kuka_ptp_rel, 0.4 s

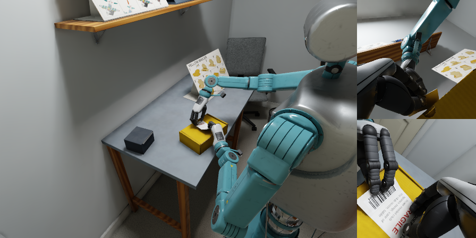R joints 68 12 -62 64 83 -70 -50, 531 0 99, 0 0 -100, 0 100 0, 25, tips 15 27 124, 21 67 126, 4 68 126. L joints 11 25 -57 104 -97 -32 113, 445 0 96, 79 -42 -45, -40 21 -89, 0, tips 15 -41 124, 21 -51 125, 5 -53 125. Torso joints 337. Base. Camera -21 625 734, 61 -53 -60, -68 -73 -5

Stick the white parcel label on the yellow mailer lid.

R: PTP_REL {A1 -1.28, A2 -1.01, A3 -0.09, A4 -2.90, A5 -0.28, A6 1.29, A7 -2.59}
R: GRIP(25.6)
L: PTP_REL {A1 0.13, A2 -0.05, A3 0.04, A4 -0.17, A5 0.09, A6 0.08, A7 0.07}
L: SET_thumb({thumb_x 1.0, thumb_y 0.3, thumb_z 0.5})
L: SET_index({index_x -0.1, index_y -1.4, index_z 0.5})
L: SET_middle({middle_x -1.1, middle_y -1.7, middle_z 1.4})
